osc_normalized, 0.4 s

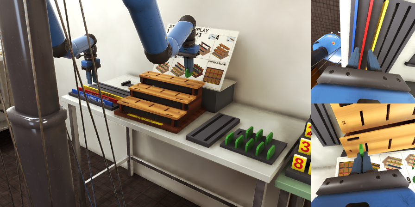R 633 -180 224, 17 -2 -99, 9 100 0, 7. L 542 351 102, 0 0 -100, 98 -18 0, 27. Base. Camera -678 -716 636, 81 44 -39, 48 -88 0

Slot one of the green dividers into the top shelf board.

[0.077, 0.603, -0.022, 0.000, 0.000, 0.000, 1.00, 0.000, 0.000, 0.000, 0.000, 0.000, 0.000, 0.44, 0.000, 0.000, 0.000]
